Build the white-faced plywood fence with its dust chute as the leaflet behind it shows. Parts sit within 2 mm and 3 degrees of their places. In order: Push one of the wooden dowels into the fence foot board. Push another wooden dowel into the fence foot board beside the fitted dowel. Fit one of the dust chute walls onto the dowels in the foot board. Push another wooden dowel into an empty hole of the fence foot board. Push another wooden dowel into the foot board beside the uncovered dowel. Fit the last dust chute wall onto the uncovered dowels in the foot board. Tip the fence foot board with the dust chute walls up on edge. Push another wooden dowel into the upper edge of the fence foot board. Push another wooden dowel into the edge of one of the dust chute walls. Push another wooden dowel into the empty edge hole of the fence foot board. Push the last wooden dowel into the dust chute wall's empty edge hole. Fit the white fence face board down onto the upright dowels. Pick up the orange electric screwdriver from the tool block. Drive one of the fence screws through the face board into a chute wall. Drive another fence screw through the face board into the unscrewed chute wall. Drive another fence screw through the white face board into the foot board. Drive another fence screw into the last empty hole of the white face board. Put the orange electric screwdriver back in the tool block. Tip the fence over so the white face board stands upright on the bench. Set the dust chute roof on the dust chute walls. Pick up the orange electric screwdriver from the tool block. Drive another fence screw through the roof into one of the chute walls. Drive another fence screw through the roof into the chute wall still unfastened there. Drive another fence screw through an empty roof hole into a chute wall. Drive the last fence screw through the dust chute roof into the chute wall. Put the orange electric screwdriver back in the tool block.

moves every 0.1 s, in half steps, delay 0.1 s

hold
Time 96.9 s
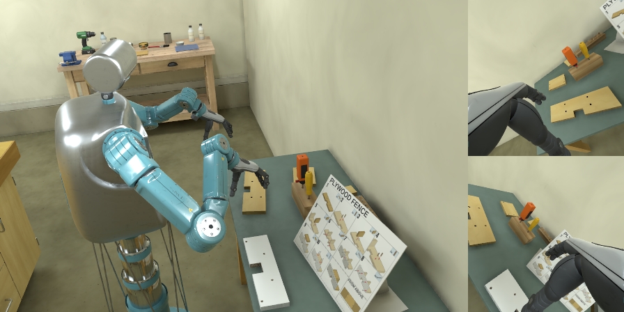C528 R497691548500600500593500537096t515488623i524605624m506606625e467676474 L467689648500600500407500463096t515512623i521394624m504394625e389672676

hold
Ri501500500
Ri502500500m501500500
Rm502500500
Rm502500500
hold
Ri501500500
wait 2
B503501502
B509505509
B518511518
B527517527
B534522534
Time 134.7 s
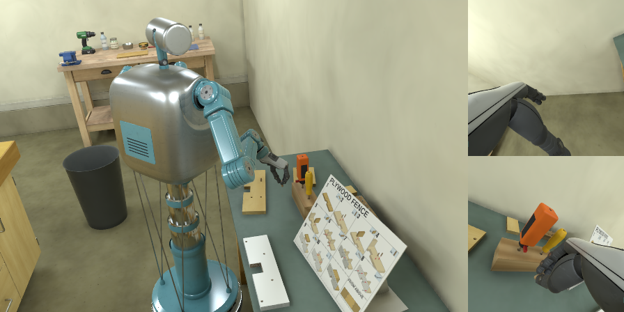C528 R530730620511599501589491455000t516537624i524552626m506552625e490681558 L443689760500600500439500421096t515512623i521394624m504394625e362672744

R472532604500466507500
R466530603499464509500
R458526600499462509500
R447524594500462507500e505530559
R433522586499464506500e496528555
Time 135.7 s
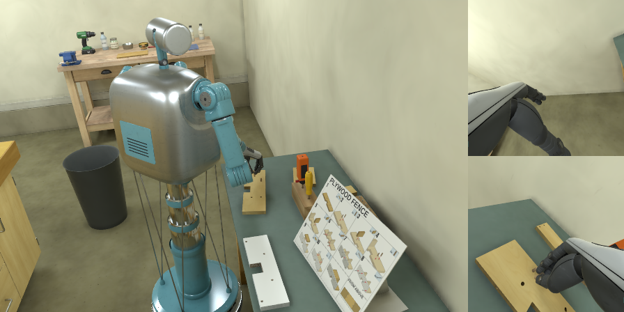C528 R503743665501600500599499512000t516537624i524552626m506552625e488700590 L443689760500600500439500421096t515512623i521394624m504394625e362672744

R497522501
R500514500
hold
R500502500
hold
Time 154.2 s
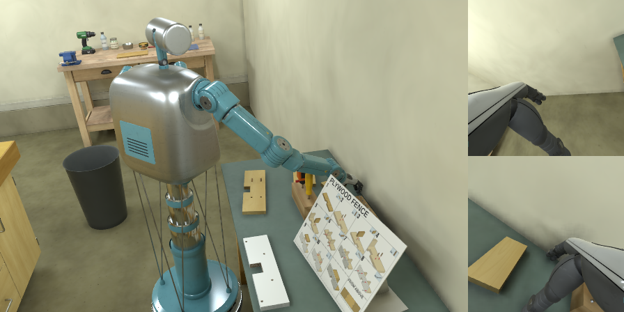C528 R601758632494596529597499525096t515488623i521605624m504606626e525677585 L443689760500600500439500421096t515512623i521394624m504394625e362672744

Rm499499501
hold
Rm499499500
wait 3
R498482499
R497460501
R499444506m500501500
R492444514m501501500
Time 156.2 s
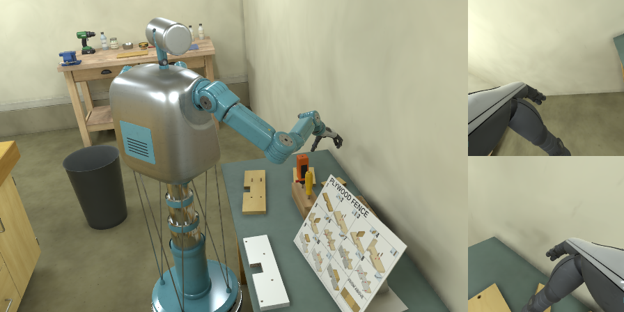C528 R584716667493596528597500524096t515488623i521605624m504606625e528671582 L443689760500600500439500421096t515512623i521394624m504394625e362672744

R486472531
R494490510
hold
hold
hold
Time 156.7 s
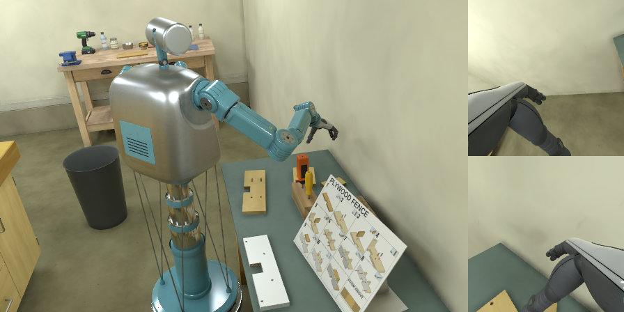C528 R582711672493596528597500525096t515488623i521605624m504606625e530671586 L443689760500600500439500421096t515512623i521394624m504394625e362672743

B497498500
B491491500
B481481500
B472472500
B465464500
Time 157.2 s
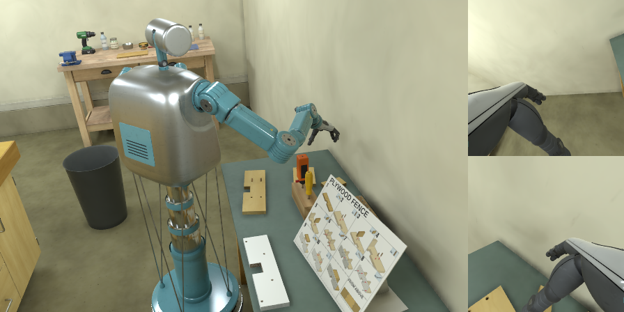C528 R582711665493596528597500525096t515488623i521605624m504606625e530671580 L444690753500600499439499421096t515512623i521394624m504394625e362672738

B460460500
B458458500
B458458500
B461461500
B466466500
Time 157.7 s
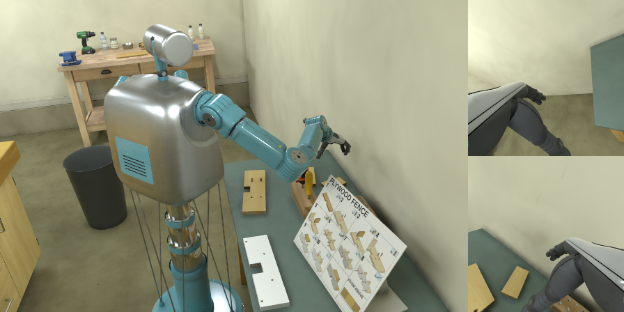C528 R587711632493596528597500525096t515488623i521605624m504606625e534671550 L448689720500600500439500421096t515512623i521394624m504394625e366672707

B474473500
B482482500
B492492500
hold
hold
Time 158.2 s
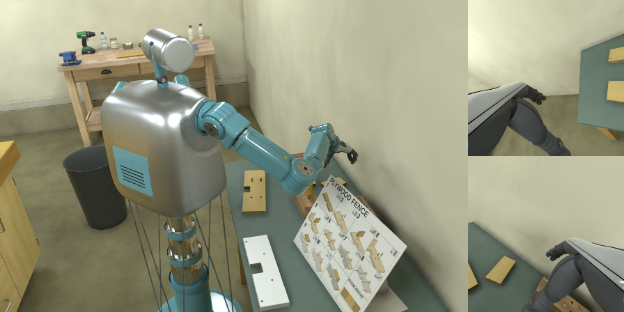C528 R589711617493596529597500525096t515488623i521605624m504606625e537671531 L450689705500600500439500421096t515512623i521394624m504394625e369672689

hold
R501500498
hold
hold
hold
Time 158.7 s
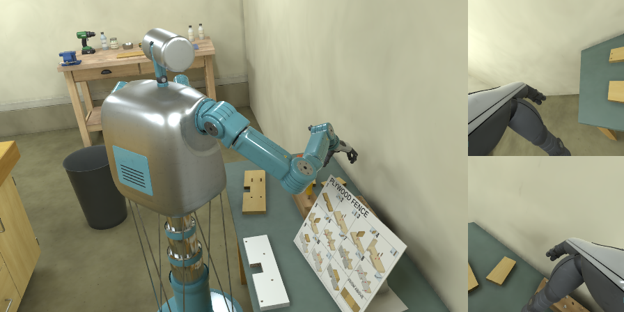C528 R589711618493596528597500525096t515488623i521605624m504606625e537671532 L450689706500600500439500421096t515512623i521394624m504394625e369672689

hold
R509528508502500501500
R521560519504500500500
R531586527506500501500
R534598529506500501500
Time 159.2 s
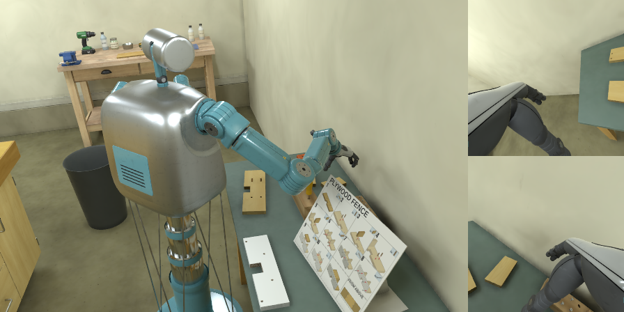C528 R592719621492595530597500525096t515488623i521605624m504606625e536674535 L450689706500600500439500421096t515512623i521394624m504394625e369672689

R536602530506500501500
R535600532507500500500
R529582526507500500500
R519560518
R513540510
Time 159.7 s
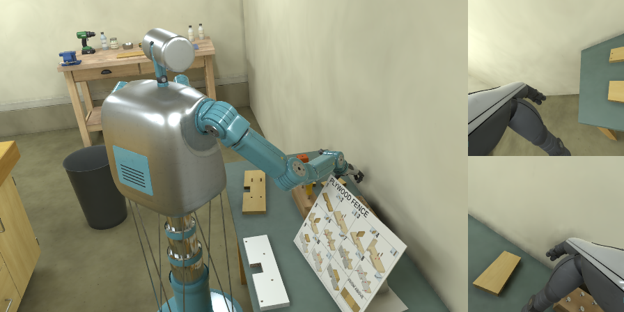C528 R600743628490593535597500525096t515488623i521605624m504606625e533681551 L450689706500600500439500421096t515512623i521394624m504394625e369672689

R510524506
R505512503
hold
R500500500502500501500
hold
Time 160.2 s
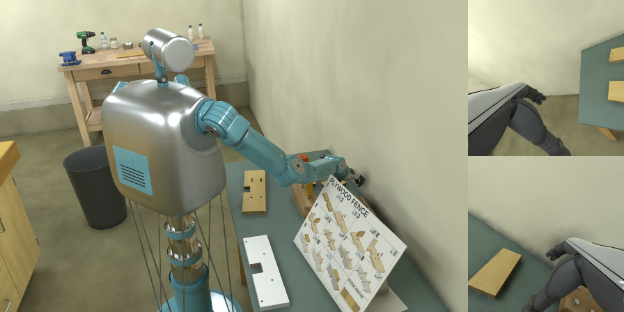C528 R602748629491593536597500525096t515488623i521605624m504606625e533682557 L450689706500600500439500421096t515512623i521394624m504394625e369672689

hold
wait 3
R501500503
hold
hold
hold
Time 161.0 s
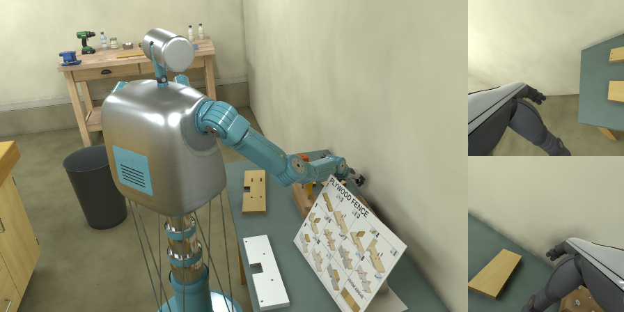C528 R602748630490593536597500525096t515488623i521605624m504606625e533682558 L450689706500600500439500421096t515512623i521394624m504394625e369672689

R493474505
R486446513
R478422517
R475410520
R472402521e514484476
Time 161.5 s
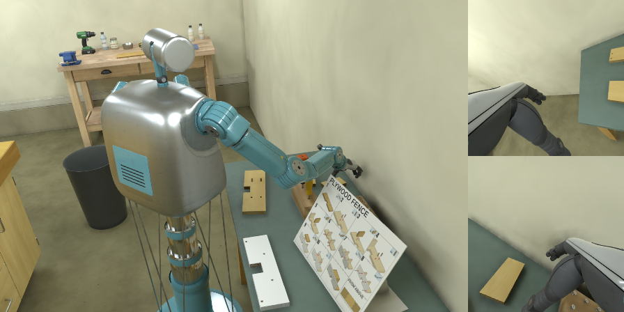C528 R598736633491593536597500525096t515488623i521605624m504606625e533681553 L450689706500600500439500421096t515512623i521394624m504394625e369672689

R472402521500500500500e517480482
R471402522
R471402522
R472402523
R473404522
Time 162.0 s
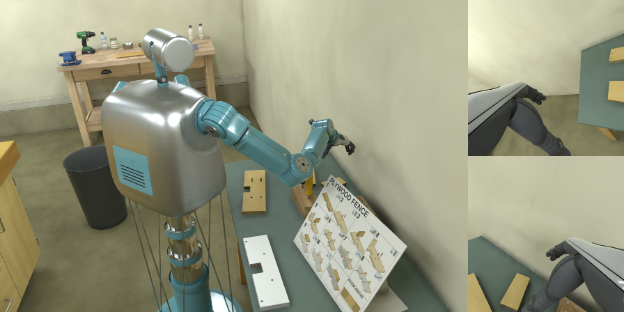C528 R591710638491593536597499525096t515488623i521605624m504606625e537677550 L450689706500600500439500421096t515512623i521394624m504394625e369672689

R477416519
R482434515
R488464509
hold
hold
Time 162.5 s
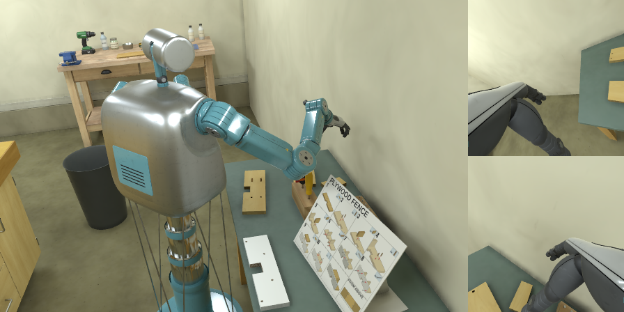C528 R586693642491593536597500525096t515488623i521605624m504606625e541673553 L450689706500600500439500421096t515512623i521394624m504394625e369672689

hold
R502504501 L500504500
R502516501e497522505 L500516500e505524496
R500534500e494546510 L500532500e507546495
R500548500e491562511 L500548500e507558495
R502556501e489564510 L501556503e504560493
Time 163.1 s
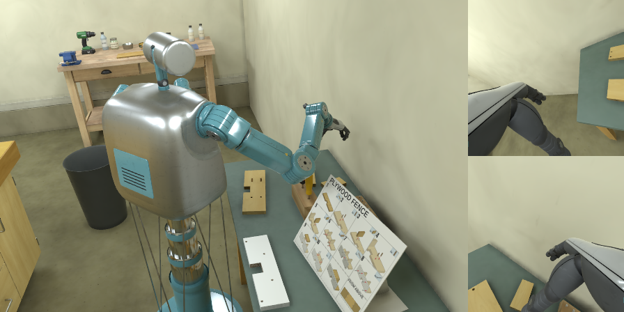C528 R586698642491593536597500525096t515488623i521605624m504606625e540677554 L450694706500600500439500421096t515512623i521394624m504394625e369677688

R500554500e492560509 L500552500e506558494
R500544500e495554509 L500544500e507554500
R500542500e498552508 L500542500e506550501
R500542500e498552508 L500542500e506550501
R500542500e497554510 L500542500e507552500
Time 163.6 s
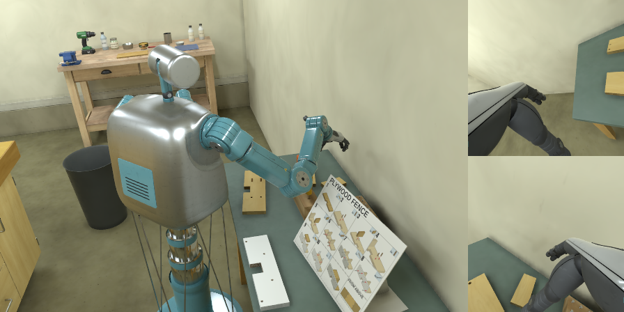C528 R586711642491593536597500525096t515488623i521605624m504606625e538693557 L450707706500600500439500421096t515512623i521394624m504394625e370692687

R500540500e496554511 L500540500e509552501
R500532500e497552512 L500534500e511550502
R500518500e499542513 L500520500e514540504
R500504500e498522511 Le511522502
L498498499
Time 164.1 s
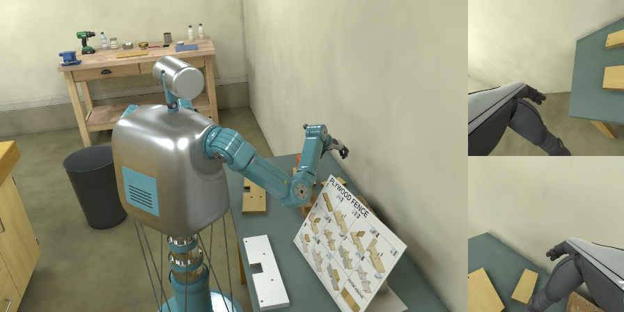C528 R586719642491593536597500525096t515488623i521605624m504606625e537707559 L450715706500600500439500421096t515512623i521394624m504394625e373705688

hold
hold
hold
hold
Re515484483 L500502500
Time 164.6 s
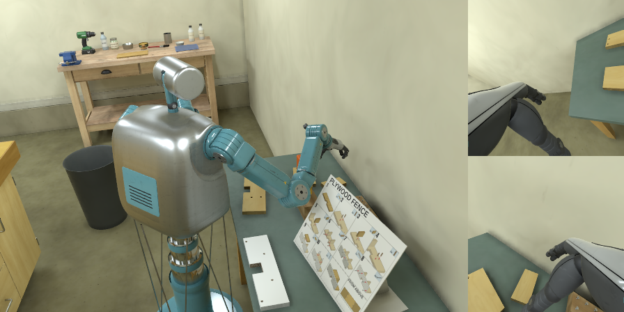C528 R586719642491593536597500525096t515488623i521605624m504606625e537708560 L450715706500600500439500421096t515512623i521394624m504394625e373706688

Re532464465
Re538450459
R500500500e536446463
Re534444466
Re531446472
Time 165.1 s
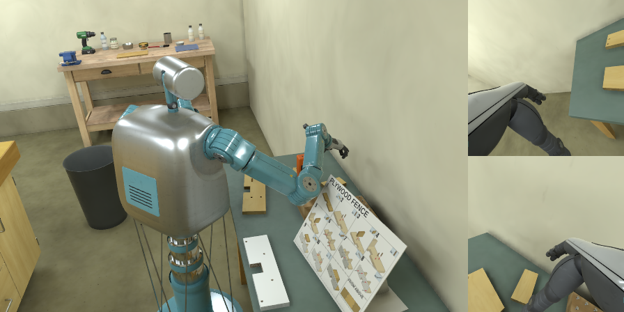C528 R586719642491593536597500525096t515488623i521605624m504606625e544698553 L450715706500600500439500421096t515512623i521394624m504394625e373706688

R500500500e528446477
Re524448482
hold
hold
hold
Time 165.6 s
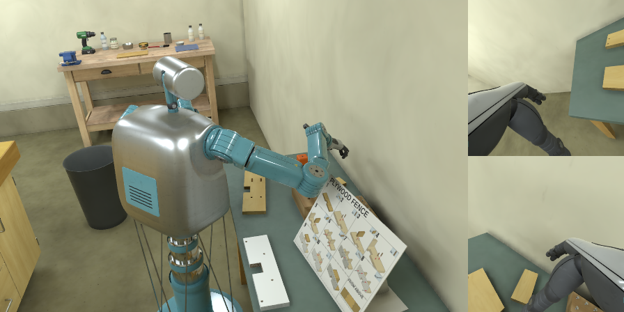C528 R586719642491593536597500525096t515488623i521605624m504606625e550686547 L450715706500600500439500421096t515512623i521394624m504394625e373706688

hold
R500496500
R500480504
R500456507501500498500e497512517
R500438504e493524528
R499438497e492526530
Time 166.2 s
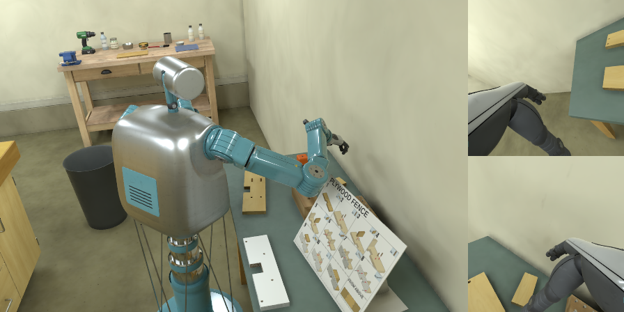C528 R586713643491593537597499525096t515488623i521605624m504606625e550686549 L450715706500600500439500421096t515512623i521394624m504394625e373706688

R501450494e492520525
R501472494499500502500e495512516
Re498504508
R500498500
hold
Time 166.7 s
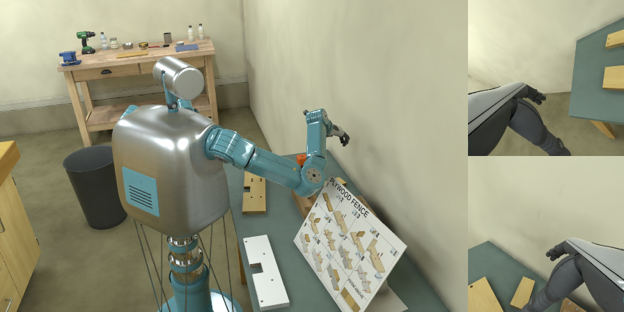C528 R586704642491593537597500525096t515488623i521605624m504606625e549691554 L450715706500600500439500421096t515512623i521394624m504394625e373706688

hold
hold
B502503500
B508511500
B514521500
B520530500
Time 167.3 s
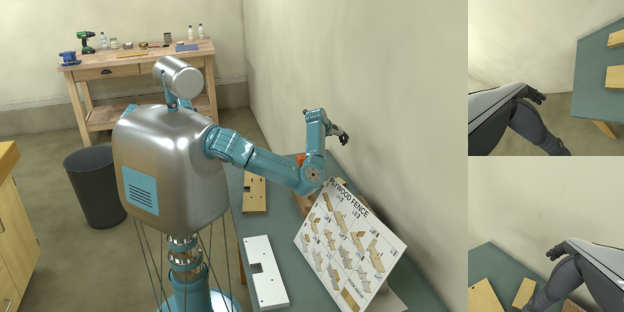C528 R585703645491592537597500525096t515488623i521605624m504606625e548691556 L449715709500600500439500421096t515512623i521394624m504394625e372706690

B526538501
B530544501
B533548500
B535551500
B535553501
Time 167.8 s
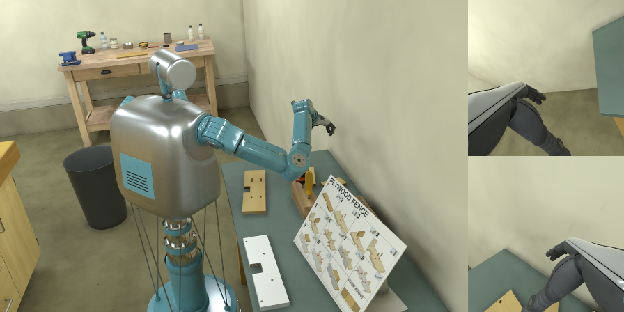C528 R576704673491593537597500525096t515488623i521605624m504606625e540691581 L440715736500600500439500421096t515512623i521394624m504394625e364706715

B535552501
B533549500
B530544500
B526538501
B521531501
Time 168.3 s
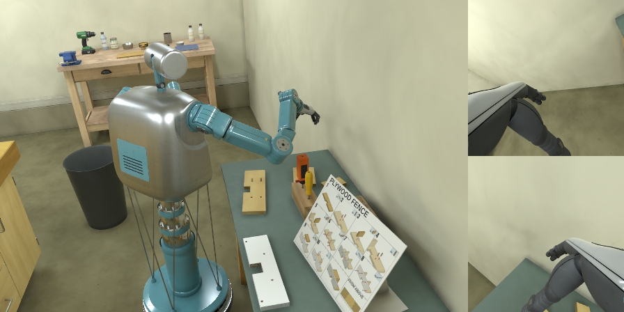C528 R566704705491593536597500525096t515488623i521605624m504606625e529691614 L429715768500600500439500421096t515512623i521394624m504394625e353706747

B515523500
B509513500
hold
hold
hold
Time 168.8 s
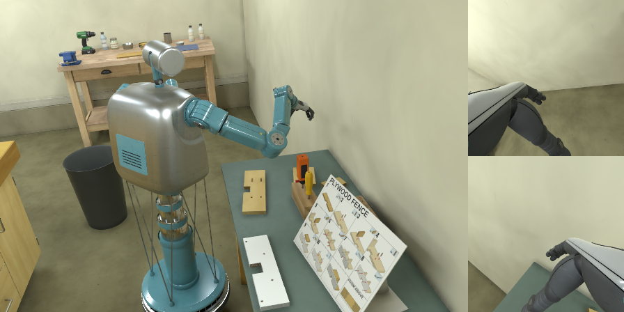C528 R562704715491593536597500525096t515488623i521605624m504606625e525691627 L426715778500600500439500421096t515512623i521394624m504394625e349706759

hold
hold
hold
hold
R509514480496514502500t500508501i500496501m500496500
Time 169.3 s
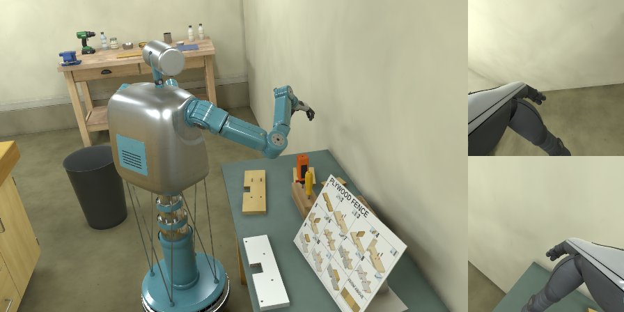C528 R562704714490593536597500525096t515488623i521605624m504606625e525691626 L426715777500600500439500421096t515512623i521394624m504394625e349706759

R519528460494528503500t500509501i500491501m500491500
R529540443491538504500t500508501i500488501m500488500
R531546435488542505500t500506500i500492499m500490500
R533548432487546506500t500505500i500499499m500495500
R533548432487546506500t500503500m500499500
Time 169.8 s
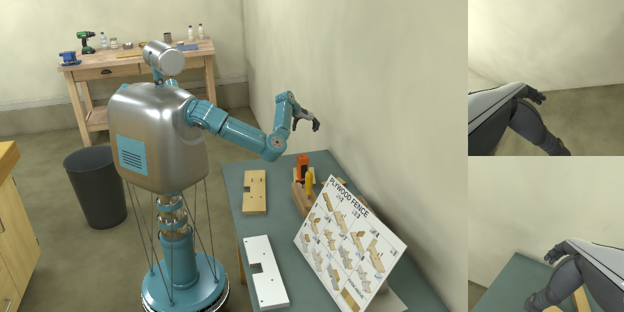C528 R569713701497595531600504496079t515499624i521592626m504593625e524692622 L426715777500600500439500421096t515512623i521394624m504394625e349706759

R535548433487546506500t500511501i500494501m500496500
R535548433487546506500t500501500i500498500m500499500
R532548433487546506500
R532550433487546506500
R535548433487546506500
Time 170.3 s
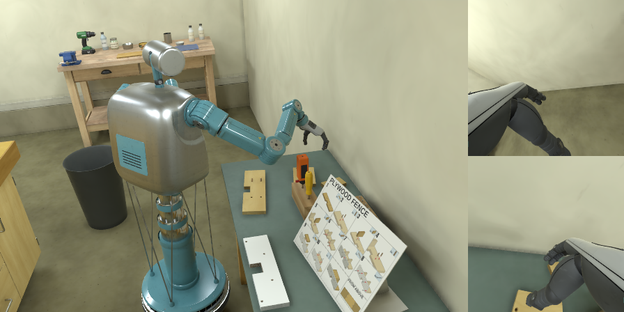C528 R578726683502598520589508455073t515503624i521591625m504591625e522694621 L426715777500600500439500421096t515512623i521394624m504394625e349706759

R535548433487546506500e501500510
R534548434488544505500
R535548433488544505500
R535548433487546506500
R533546436487544506500
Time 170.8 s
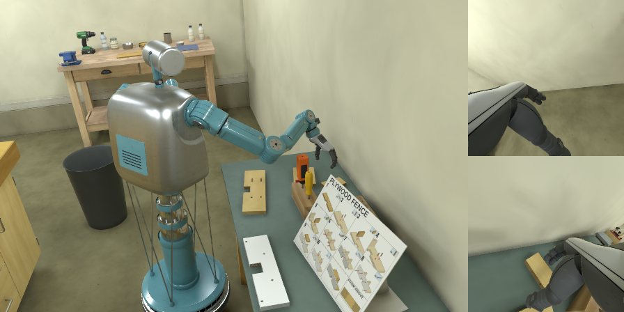C528 R587738664503600509562505422075t515502624i521591625m504592625e522695624 L426715777500600500439500421096t515512623i521394624m504394625e349706759

R526538448489536503500
R521528461492526502500
R515518474495518501500
R509512485497512501500
R504506493
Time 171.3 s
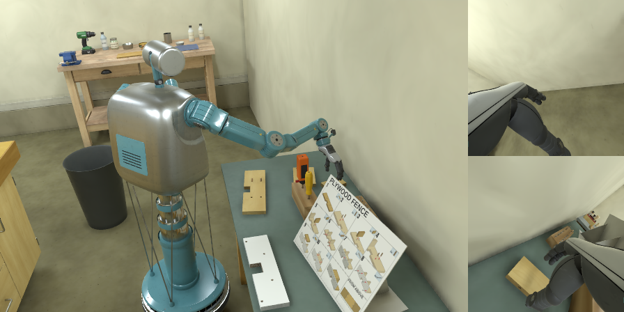C528 R593747653500600501539501408075t515502624i521591625m504592625e524694633 L426715777500600500439500421096t515512623i521394624m504394625e349706759

hold
hold
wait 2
R501520498
R502538497
R501544498499500502500
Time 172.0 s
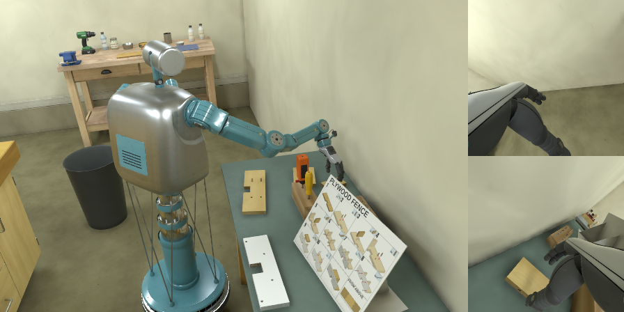C528 R593748652500600500538500407075t515502624i521591625m504592625e524694634 L426715777500600500439500421096t515512623i521394624m504394625e349706759

R500540500
R500532500
R498524499
R500512500
hold
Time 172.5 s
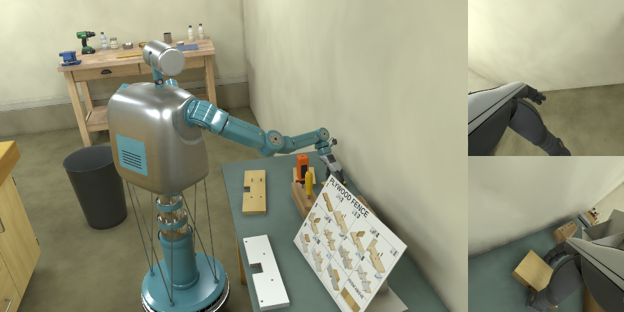C528 R594758652500600500538500407075t515502624i521591625m504592625e522695638 L426715777500600500439500421096t515512623i521394624m504394625e349706759

R500500500
hold
Rt500506500i500494500m500494500
Rt500512500i500489500m500489500
Rt500512500i500488500m500488500
Rt500511500i500489500m500489500
